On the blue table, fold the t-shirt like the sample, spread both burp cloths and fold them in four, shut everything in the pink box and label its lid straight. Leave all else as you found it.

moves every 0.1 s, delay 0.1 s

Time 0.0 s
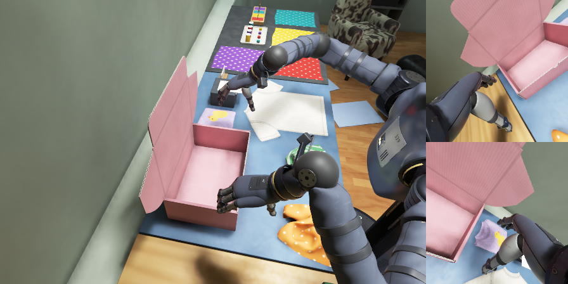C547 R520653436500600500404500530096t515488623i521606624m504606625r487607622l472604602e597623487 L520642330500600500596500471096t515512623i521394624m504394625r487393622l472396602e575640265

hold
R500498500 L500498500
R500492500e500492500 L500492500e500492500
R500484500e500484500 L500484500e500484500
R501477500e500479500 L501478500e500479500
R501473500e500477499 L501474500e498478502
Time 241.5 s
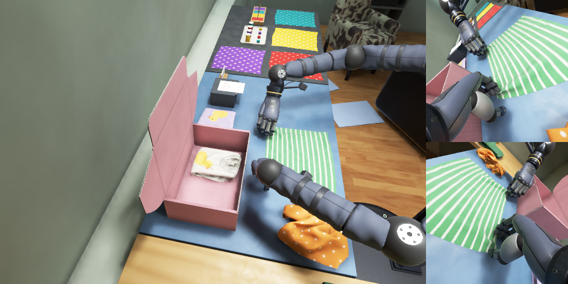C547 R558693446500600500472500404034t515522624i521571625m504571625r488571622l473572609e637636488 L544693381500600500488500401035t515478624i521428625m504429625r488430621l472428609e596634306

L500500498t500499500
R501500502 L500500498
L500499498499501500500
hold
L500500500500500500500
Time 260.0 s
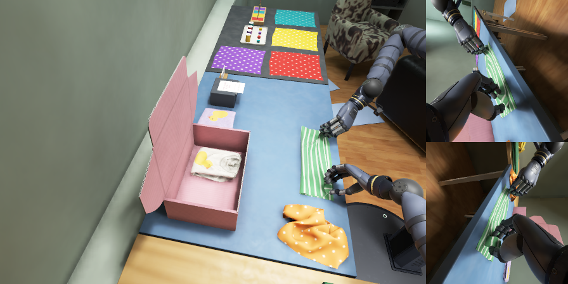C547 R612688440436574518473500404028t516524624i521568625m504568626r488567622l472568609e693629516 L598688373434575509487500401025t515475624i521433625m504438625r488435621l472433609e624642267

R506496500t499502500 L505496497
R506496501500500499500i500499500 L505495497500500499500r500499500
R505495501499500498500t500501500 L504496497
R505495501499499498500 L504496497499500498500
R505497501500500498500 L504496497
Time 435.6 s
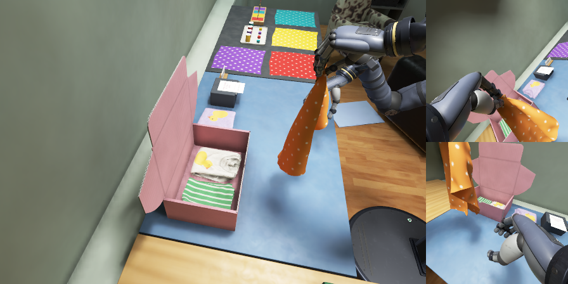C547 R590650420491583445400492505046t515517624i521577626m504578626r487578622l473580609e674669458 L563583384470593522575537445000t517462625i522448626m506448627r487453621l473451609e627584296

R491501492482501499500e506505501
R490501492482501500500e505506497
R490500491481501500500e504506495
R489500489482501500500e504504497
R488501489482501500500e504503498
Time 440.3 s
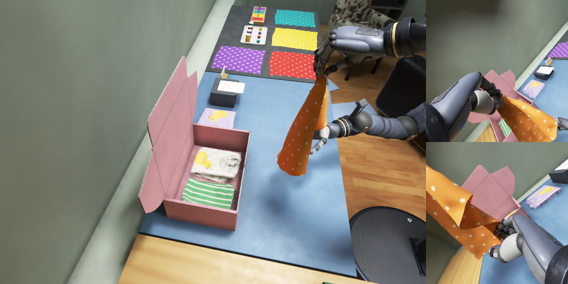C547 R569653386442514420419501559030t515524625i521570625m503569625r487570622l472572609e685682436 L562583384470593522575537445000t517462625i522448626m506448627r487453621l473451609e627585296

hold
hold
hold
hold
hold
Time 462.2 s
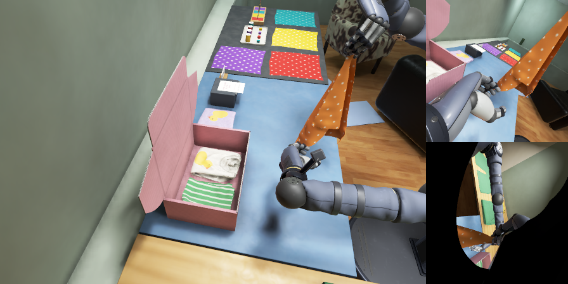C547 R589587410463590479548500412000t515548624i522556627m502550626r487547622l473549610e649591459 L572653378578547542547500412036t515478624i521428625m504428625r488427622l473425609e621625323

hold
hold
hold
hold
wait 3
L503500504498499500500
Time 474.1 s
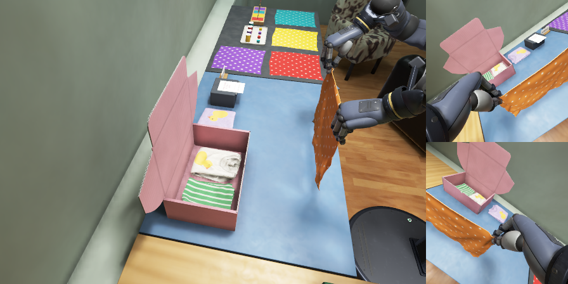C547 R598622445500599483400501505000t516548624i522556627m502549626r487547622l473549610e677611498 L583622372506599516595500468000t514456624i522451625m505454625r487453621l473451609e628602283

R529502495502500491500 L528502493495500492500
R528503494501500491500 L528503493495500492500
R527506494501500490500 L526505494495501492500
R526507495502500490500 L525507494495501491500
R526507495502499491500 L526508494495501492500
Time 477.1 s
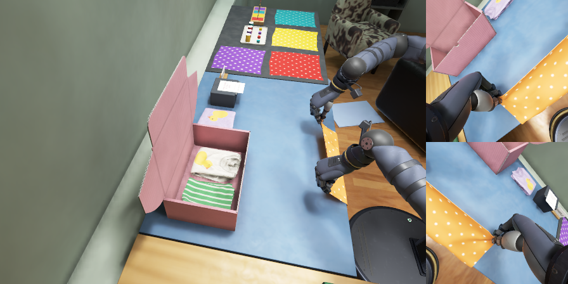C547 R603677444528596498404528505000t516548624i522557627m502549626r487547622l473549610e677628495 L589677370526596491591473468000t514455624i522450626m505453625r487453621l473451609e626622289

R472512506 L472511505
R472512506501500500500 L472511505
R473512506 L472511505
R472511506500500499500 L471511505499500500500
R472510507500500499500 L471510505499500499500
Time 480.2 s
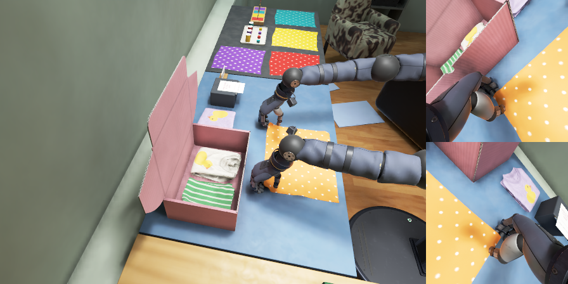C547 R561692453531595498405531505028t515525624i521568625m504568625r487568622l472569609e647628456 L546692378530595489589468469029t515475624i521432625m504431626r487433622l472431609e624624342

R500499499t500501500i500499500 L500500499500500500500t500499500i500501500
hold
hold
L500499501
hold
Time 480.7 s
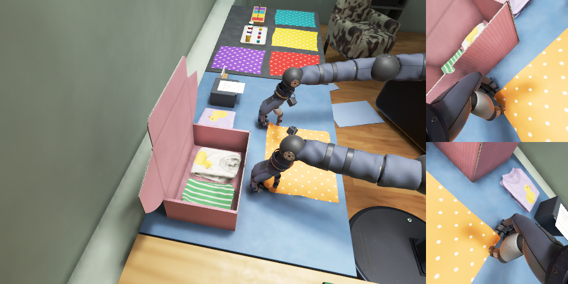C547 R561692453531595498405531505026t515526624i521567625m504568625r487568622l472569609e647628456 L546692378529595490590469469026t515474624i521433625m504432626r487432622l472430609e624625340

R500498499501500501500t500496500i500504500m500504500r500504500l500505500 L500498499t500504500i500496500m500496500r500496500l500496500
R500490500501499503500 L500490499501499502500
R501482501500499505500 L500481499502499505500
R503478500500500506500 L503478498502499506500
R508479498500502507500 L508480498502499507500
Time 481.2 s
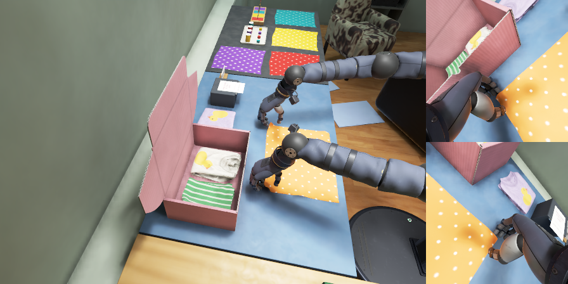C547 R560688453527596499404527505034t515522624i521571625m504571625r487572622l472574609e650628461 L546688378526596491591473469034t515478624i521429625m504429626r487428622l472426609e622624331

R515483497500503508500 L514483497503498507500
R524487496500503508500 L523486495503497507500
R529490494501502508500e528501537 L530489494503497507500
R530494494501502507500 L532493493502498507500
R529498494500502507500 L530498494502498506500
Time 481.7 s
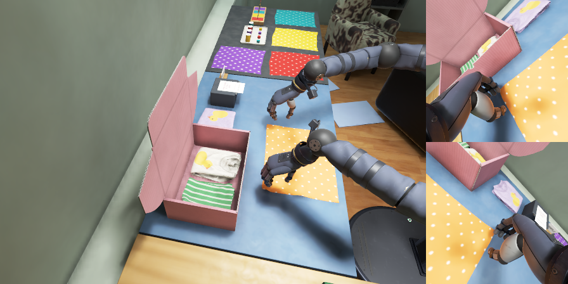C547 R569679451512599500401512509034t515522624i521571625m504572625r487572622l472574609e662628481 L554679376512599496595487472034t515478624i521429625m504428626r487428622l472426609e621622307

R528501494500502506500 L528502495502498506500
R528503494500502506500 L528504496502499506500
R528506494500502506500 L529507495502499505500
R523507495500501504500 L524507495501499504500e506504485
R512504497500500502500 Le502499494
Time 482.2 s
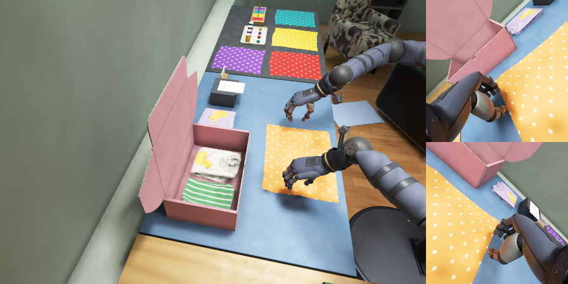C547 R584680448499600500401499514034t515522624i521571625m504572625r487572622l472574609e675632492 L570680373500600500597500475034t515478624i521429625m504428626r487428622l472426609e626624292

L502501500
hold
hold
R500499500
hold
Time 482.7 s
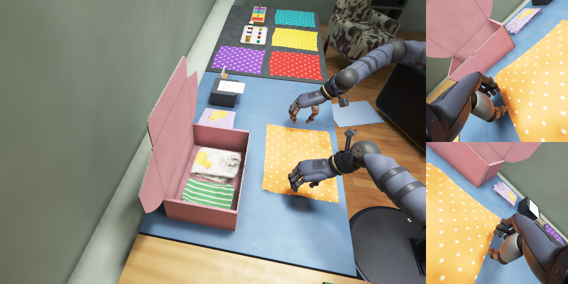C547 R587681447498600500401498514034t515522624i521571625m504572625r487572622l472574609e677632494 L572681372498600500597502476034t515478624i521429625m504428626r487428622l472426609e626624290

R500503500 L500503501500499500500
R499511500500501500500 L500511501500498500500
R499517500500502499500 L501517501500498500500
R498518499500502499500 L501518502500498500500
R498517499500502500500 L501518502500498500500
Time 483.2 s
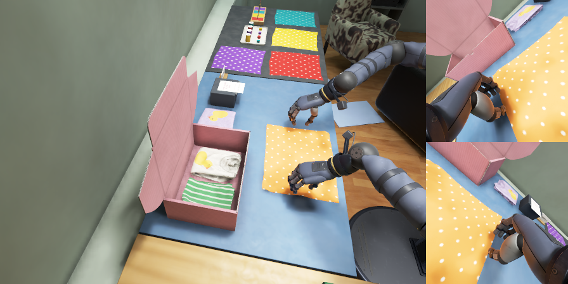C547 R587685447498600500401498515034t515522624i521571625m504572625r487572622l472574609e677634493 L573685373498600500597502478034t515478624i521429625m504428626r487428622l472426609e626626292

R499517499 L501518501501497500500
R500514500501501500500 L500514501
R500507500 L500507501
Re499497500
hold
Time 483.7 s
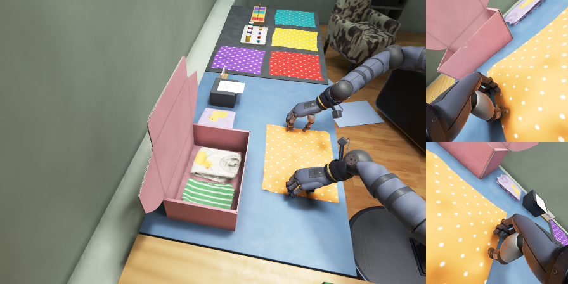C547 R586693447499600501402499517034t515522624i521571625m504572625r487572622l472574609e676638491 L573693374498600501598502481034t515478624i521429625m504428626r487428622l472426609e627631293

hold
hold
R500501500
R500502500 L501501500
R500502500 L501502500
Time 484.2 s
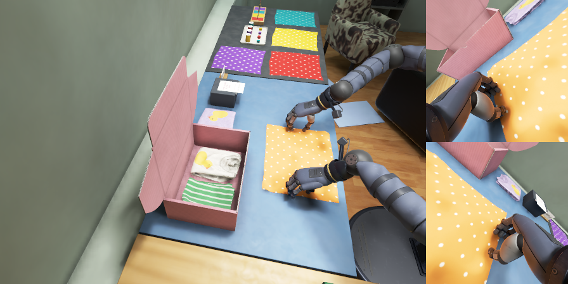C547 R586693447499600501402498517034t515522624i521571625m504572625r487572622l472574609e676637491 L573693374498600501598502481034t515478624i521429625m504428626r487428622l472426609e627631293

R500503500 L500502500
L500502500
hold
R500503500 L500503500m500500499
Rt500500501
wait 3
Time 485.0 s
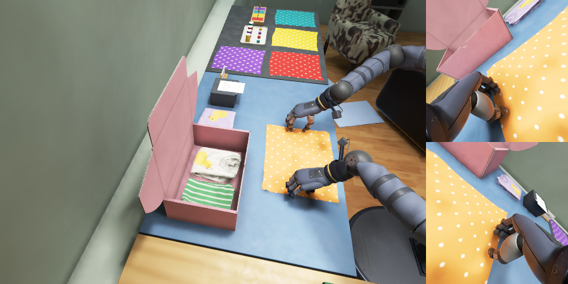C547 R586693447499600501402498517034t515523625i521571625m504572625r487572622l472574609e676637491 L573693374498600501598502481034t515478624i521429625m504429625r487428622l472426609e627631294

Rt500505500i500495500m500495500r500494500l501495500 Lt500496501i500505500m500504501r500506499l500505500
Rt500506500
Ri500495500m500495500r500494500l500495500 Lt500495500i500506500m500505500r500506500l500505500
Rt500506500i500495500m500495500r500494500l500495500 L499504499t501493500i500506500m500506500r500505500l500505500
Rt500506500i500495500m500495500r500494500l500495500 Lt501493500i500506500m500506500r500505500l500505500
Rt501506499i500495500m500495500r500494500l500495500 Lt501494500i500506500m500505500r500505500l500505500
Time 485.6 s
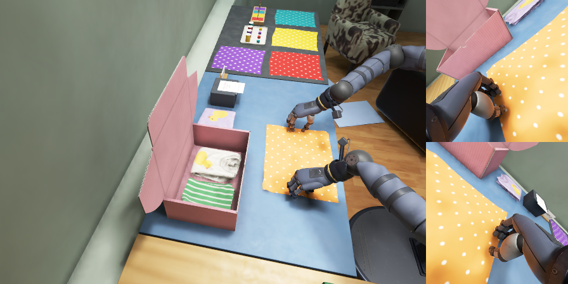C547 R587693447499600501402498517023t514527625i521565625m504565625r487565622l472568609e676637491 L573693374498600501598502481024t514474625i521436626m504434625r487436622l472433609e627631294

Rt501507499i500495500m500495500r500494500l500494500 Lt500493500i500506500m500506500r500505500l500505500
Ri500495500m500495500r500494500l500494500 L499505500t500493500i500506500m500506500r500505500l500505500
Ri500495500m500495500r500494500l500494500 Lt500492499i500506499m500506499r500505500l500506500
Rt500504500i500494500m500495500r500494499l500494500 L499505499t501491499i500507499m500506499r500505500l500506500
R500504500t500504500i500494500m500495500r500494499l500494500 Lt501492499i500506500m500506500r500505500l500506500
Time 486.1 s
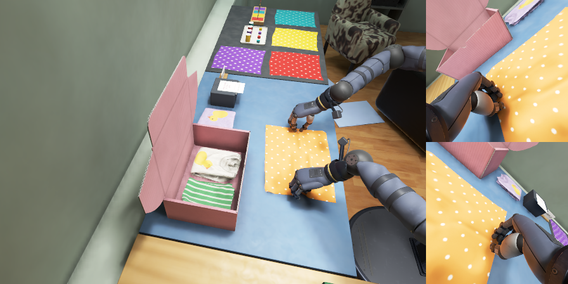C547 R587693447498600501402498517008t515534624i521557626m504557625r487555622l472559610e676637491 L573693374498600501598502481007t514466625i521445626m504443626r487444622l472441609e627631294

R500505500t500505500i500493499m500495500r501494500l500494500 L499504499t501493499i500505500r500505500l500506500
Rt500506500i500492499m500495500l500494500 Lt501497499i500506499m500505500r500505500l501506500
Rt500502500m500495500 L499505499t501496499i500503499m500502499r500505500
Rt501508498m500498499 Lt502482494i499509497m500505498
Rt503524491i498487495m500495497 Lt504468486i498515493m501508496
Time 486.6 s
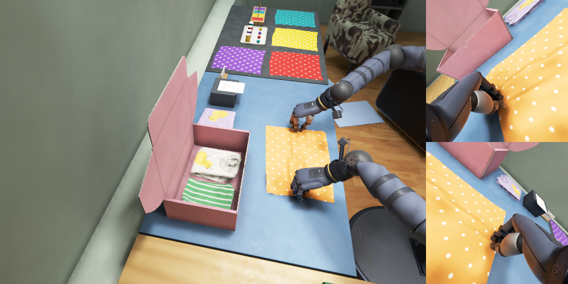C547 R586693447498600501402498517000t514536625i522551626m504550626r488547622l472550610e676637491 L573693374498600501598502481000t514463625i521450625m504449626r487451622l473450610e627631294

Rt505536482i497482491m501492495 Lt506458477i497522489m501511494
Rt506538479i497480490m501490495 L499504499t506465480
L500504499t507469481
Lt507470482
R500504501 L500505499t507470482
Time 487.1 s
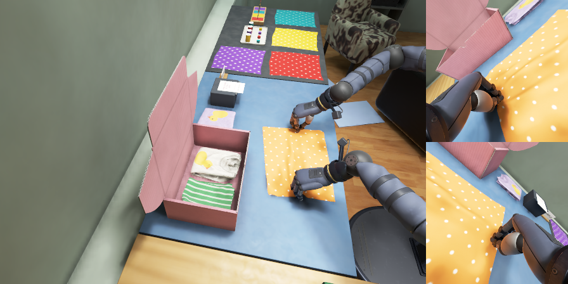C547 R586694447498600501402498517000t514545623i522548625m505548624r488547622l472549610e676637491 L573694374498600501598502481000t513451622i522452625m503452624r487453622l473451609e627631294

Ri497479489
R500505501m500490495 Lt507469481i497520489m502509495
L500504499
R500505501i497479489
Rt507533481i497479489
L500505500
Rt507533481i497479489m502490495
hold
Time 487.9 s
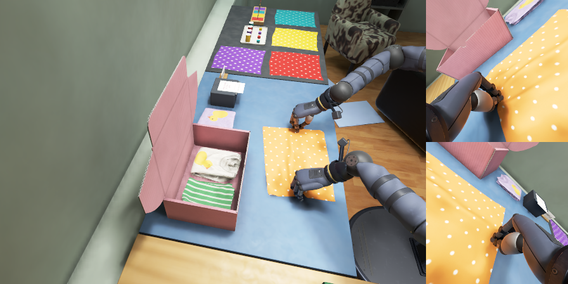C547 R586694447498600501402498517000t513547622i522548625m503547624r488547622l472549610e676638491 L573694374498600501598503481000t514451622i522452625m505451625r487453622l473451609e627631294

L500504500
Rt506533480
hold
hold
hold
R500505500
L500505500
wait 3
R500493500499500499500 L499493499499501499500
R500481499 L499482499499501498500
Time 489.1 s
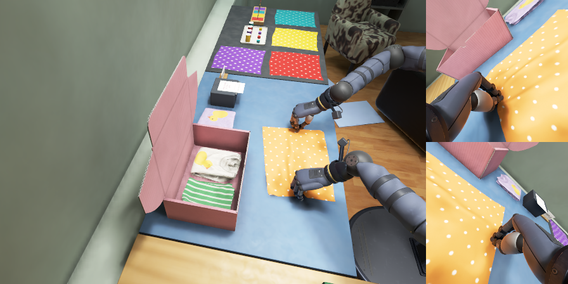C547 R586694447498600501402498517000t515546623i522549625m507547625r488547622l472549610e676637491 L573694374498600501598503481000t514451622i522452625m505451625r487453622l473451609e627631294

R499473500499500499500 L499473500499501499500
R500471500 L501472500499502499500
R501472500499499499500 L500472500500502499500
R501474500t500499500i499500500m497502500r500504500l501504500 L499473500500502499500
R501475500500498498500t500498500i500501500m497503500 L501475500499502498500t505478489i498513493m499507496r500496500l500496500e497483499
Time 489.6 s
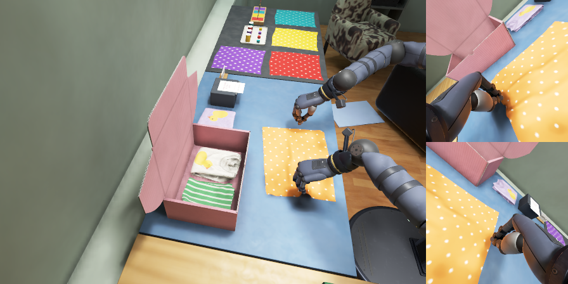C547 R586681447500600500401500517000t515546623i522549625m507548626r488547622l472549610e675632492 L573681373500600500598500478000t514451622i521452625m505450625r487453622l473451609e626625292

R503474499500498498500t500500499i500499500m497502500 L502475499499502498500
R506474499499498498500t501506497i500496498m499500499e499485504 L505474499499502498500
R509475498499498497500t500501499i500499500m499501500 L508474498500502497500t504484492i500511496m500505498
R511475498500498497500i500499500 L510475498500502497500t503491495i500508498m500503499
R512475498500498498500 L511476498499502498500t501499498i500503499m500501500
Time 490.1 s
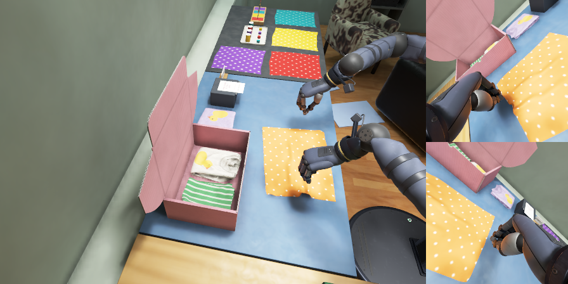C547 R589667447504600499401504513000t514545622i522551626m503550625r488551622l473553610e675626494 L575667373504600499597496474000t513450622i522450625m503450625r487449622l473447609e625618291

R513476497500497498500 L512476498499503498500t500508501i499498501m500499501
R514478497500497497500 L513478498499502498500t500506501
R509486498 L509487498500501498500t500502500
Rm501500500
L500500500t500501500
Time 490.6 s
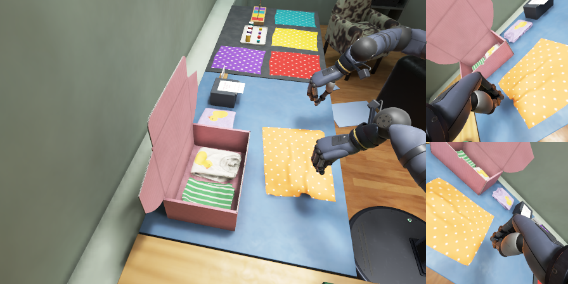C547 R596655445507600499401507509000t513543622i522550626m503551625r488551622l473553610e676621496 L581656372507600498595493471000t513454621i523451625m503450626r487449622l473447609e626613288

hold
Rm500499500 Lt500502500
L500500500
R499503500t501498500i501504501m500502500r499503500l499503500 L499504500t500505501i501495501m500496501r500497500l499497500
R495510500500501501500t500485502i501514502m500509501r499512501l498512502 L496510501500499501500t499518503i503482504m499485503r500491501l497488502
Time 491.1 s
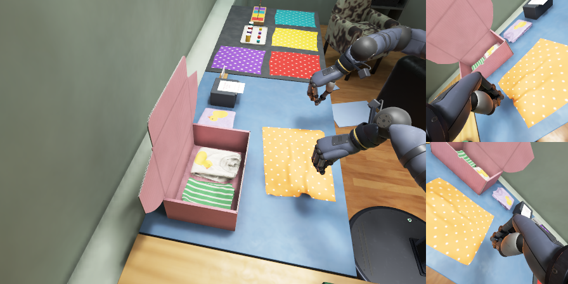C547 R596656445508600499401508509000t513543622i522550626m504551626r488551622l473553610e676621496 L581656372508600498595492471000t512454621i523451625m502450626r487449622l473447609e626613288

R492514500t500471501i500529501m499526501r500523501l498524501 L494514502500497501500t500531502i502470503m498473501r499473501l497476501
R491515500500500501500t500470501i500530500m500529501r501524500l500526499 L494515502500497501500t501531501i501469502m500476500r500471500l500476500
R492515500500500502500t501481500i499520498m501520499 L495514502500497502500t501520500i499481499m502487498l502483499
R493515500500501502500i499509498m501509499r500510499l502510498 L496514501t501508500i498491497m502492498l502490498e500504501
R493514500r500506499 L496514501501498501500t501502500i498497497e500503501
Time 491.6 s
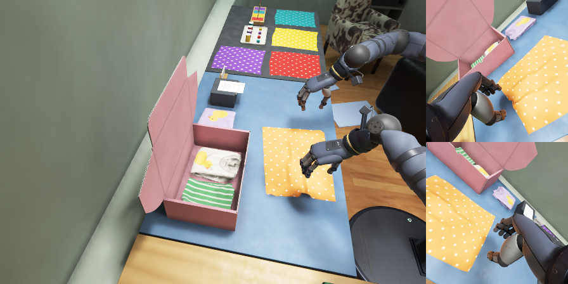C547 R592663445506600499401506510053t514512624i523581627m503580626r488577622l471581610e675624495 L578662373506600498597494475051t513488623i524422630m502422627r487419622l471420610e625616290

R492515500500501501500 L496515501500497501500t501500500i499497496l501498499
R493515500i499500500r500501500 L496516501500497502500i499497498
R494515500500500502500t501501500i499499499 L496516501500497502500m501500500
R494515500 L496515501t501499501
R494515500500501501500 L497515501501498501500i499501500
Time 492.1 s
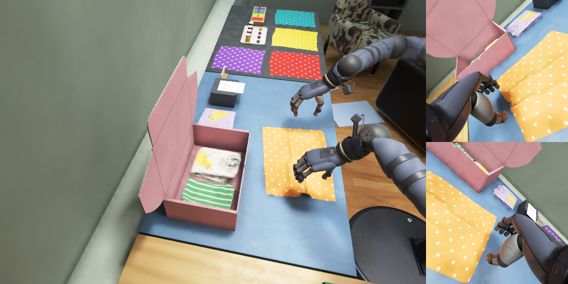C547 R588671445504600499401504511057t514510624i521583626m504582626r488583622l473585609e674628493 L576671373503600499598496480058t514490623i522417626m503417626r487417622l473415609e625619292

R494515500500501501500 L497515501501497501500
R495516499500501502500 L497515501500497501500
R495515500 L497515501500498501500
R495515500e498504497 L498516501
R495516500e497502497 L498516501500499501500
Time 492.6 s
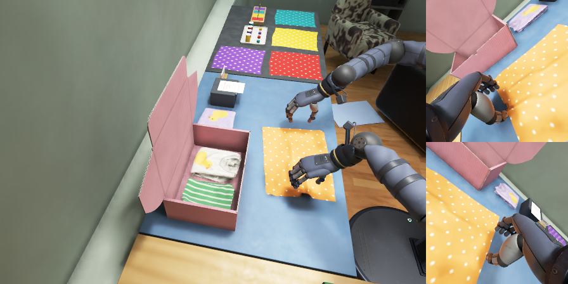C547 R584679445502600499401502512056t515511624i521582625m504583626r488583622l473585609e673632491 L574679374502600499599498484056t514489624i521418626m504417626r487417622l473415609e625624294

R495516500e498506496 L498516501
R496516500e498506496 L497515500500499500500
R496516500e498506496 L498516500
R497515500 L499516501
R497516499 L499516501
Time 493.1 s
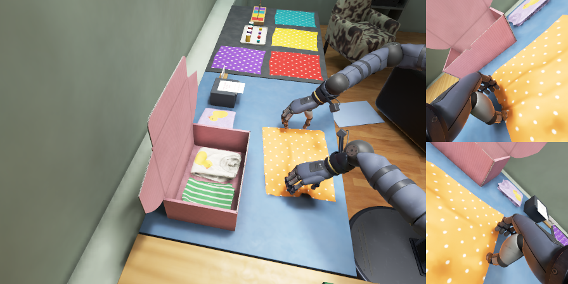C547 R582688445502600499401502512056t515511624i521582625m504583626r488583622l473585609e672634489 L573688374502600499599498485056t514489624i521418626m504417626r487417622l473415609e625628295

R498513499 L499513501500499500500
R499506500
hold
hold
L500500499
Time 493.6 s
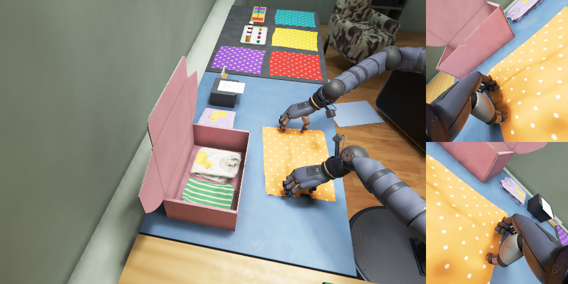C547 R581693445502600499401502512056t515511624i521582625m504582626r488583622l473585609e672637488 L572693375502600499599498486056t514489624i521418626m504417626r487417622l473415609e626631297

hold
hold
L500500499
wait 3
R500501500 L500501500
R500502500 L500502500
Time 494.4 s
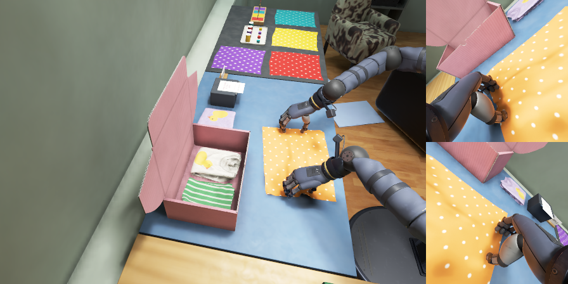C547 R581693445502600499401502512056t515511624i521582625m504582626r488583622l473585609e672637488 L572693374502600499599498486056t514489624i521418626m504417626r487417622l473415609e626631296

R500503500 L500503500
R500504500m500500499 L500504500
hold
R500504500 L501505500i500499500
hold
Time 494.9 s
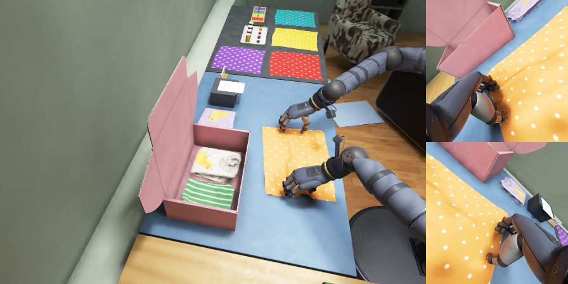C547 R581693445501600499401501512056t515511624i521582625m504582625r488583622l473585609e672637487 L572693374501600499599499486056t514489624i521418626m504418625r487417622l473415609e626631297

Rm500500501
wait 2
Rt500505501i500495501m500496501r500495500l500494500 Lt501495500i500505500m500505500r500505500l500506500
Rt500505500
Rt500505500i500495500m500495500r500495500l500494500 Lr500505500l500505500
R501504500t500504500i500495500m500495501r500495500l500494500 L501506500t500496500i500505500m500505500r500505500l500505500
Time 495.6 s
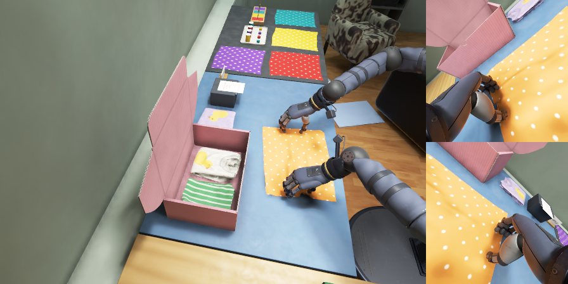C547 R581693445500600499401501512050t515514625i521579626m504580625r488579622l473580609e672637487 L572693374500600500599500486050t515486624i521420626m504421625r487420622l473420609e626632296

Rt500504500i500494500m500495500r500495500l500494500 Lt500496500i500505500r500506500l500505500
R501505500t500504500i500495500m500496500r500495500l500494500 Lt500496500i500505500m500504500r500506500l500505500
Rt500504500i500494500m500495500r500495500l500495500 Lt500496500i500505500m500504501r500506500l500505500
Rt500504500i500494500r500495500l500495500 Lt500496500i500505500m500504501r500506500l500505500
R501506500t500505500i500494500m500496501r500495500l500495500 Lt500495500i500506500m500505500r500506500l500505500
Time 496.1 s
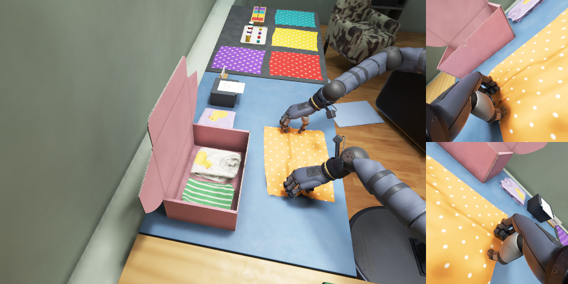C547 R581693445500600499401500512039t515520625i521573626m504574625r488571622l473571609e672637487 L572693375500600500599500486041t515481625i521424626m504426625r487429622l473427609e626632297

Rt500505500i500493500m500496501r500495500l500495500 L501506499t500495500i500506500m500505500r500506500l500505500
Rt500505500i500493500m500495500r500495500l500495500 Lt500495500i500506500m500505500r500506500l500505500
Rt500505500i500493500m500495500r500494500l500495500 Lt500495500i500506500m500505500r500506499l500505500
R501507500t500506500i500493500m500495500r500494500l500495500 Lt500495500i500506500m500505500r500506499l500505500
Rt500506499i500492499m500495500r500494500l500496500 Lt500494500i500507500m500505500r500506500l500505500
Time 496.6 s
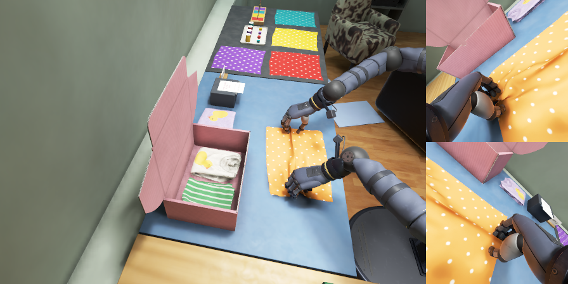C547 R581693445500600499401500512024t515526625i521565626m504566625r488563622l472563609e672638487 L572693374500600500599500486027t515474625i521431626m504434625r487439622l472436609e626632297

Rt500506500i500492499m500495500r500494500l500495500 Lt500494500i501507500m500505500l500505500
Rt500505500i500493499m500495500r500494500l500495500 Lt500494500i500507500m500505500r500505500l500505500
Rt500505500i500494500m500496500r500494500l500495500 Lt500494500i500507500m500505500r500506500l500505500
R500506501t500506499i500494499m500495500r500494500l500495500 L501506500t500494500i500507500m500505500r501506500l500505500
Rt500507499i500497499m500495500r500494499l500495500 Lt500494500i500508500m500505500r501506500l500505500
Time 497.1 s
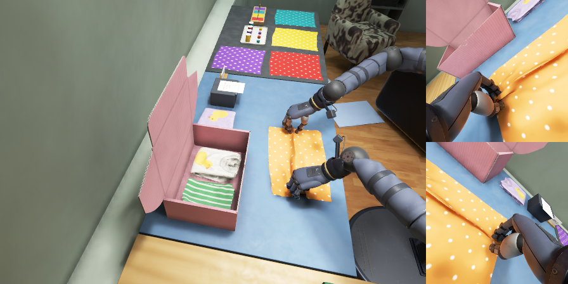C547 R581693445501600499401501512011t515532625i521557626m504559625r488554622l472556609e672638487 L572693374500600500599500486011t515466625i521439626m504441625r487447622l472444609e626632296

Rt500507499i500499499m500495500r500495499l500495500 Lt500493499i500508499m500505500l500505500
R501507500m500495500 Lt500492499i500505499m500506500l500504500
Rt500501500m500495500 Li500502498m500506499
Rm500495500 L501505499t500490497i500507498m500503499
Rm500495500 Lt502475490i499516494m501506496
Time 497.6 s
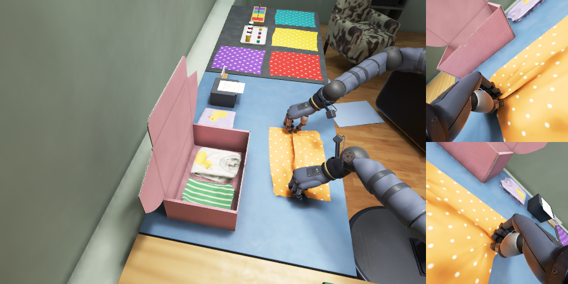C547 R581693445501600499401501512002t514536625i521555625m504552625r488547621l472549609e672638487 L572693374501600500599499486001t516462626i521445626m504447626r488453622l472450609e626631297

Rt501510497i500496499m500499499r500501500 L500506500t504463481i498523490m501510494
Rt503525490i499488495m501496497 Lt505459477i497525488m501512494
Rt505538481i498481491m501492494
Rt506539479i498480490m501490494
Ri497481491r500499500
